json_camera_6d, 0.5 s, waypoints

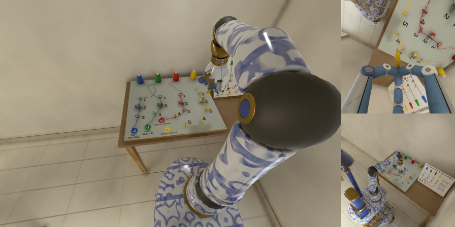R 202 -119 584, 14 52 84, -15 -83 53, 0, tips 0 -7 133, 7 5 133, -6 4 132. Base. Head -6 51. Camera 1427, 0 -62 -78
{"arm": {"position": [0.202, -0.119, 0.584], "rotation": [-0.978, 0.204, 0.040, -0.152, -0.832, 0.534], "gripper": 0.000, "thumb": [0.000, -0.007, 0.133], "index": [0.007, 0.005, 0.133], "middle": [-0.006, 0.004, 0.132]}, "base": [0.000, 0.000, 0.000], "head": [-0.113, 0.897]}

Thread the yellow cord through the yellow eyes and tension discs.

{"arm": {"position": [0.240, -0.105, 0.574], "rotation": [-0.983, 0.168, 0.074, -0.102, -0.836, 0.539], "gripper": 0.000, "thumb": [0.000, -0.004, 0.131], "index": [0.003, 0.002, 0.130], "middle": [-0.003, 0.001, 0.130]}, "base": [0.000, 0.000, 0.000], "head": [-0.111, 0.897]}
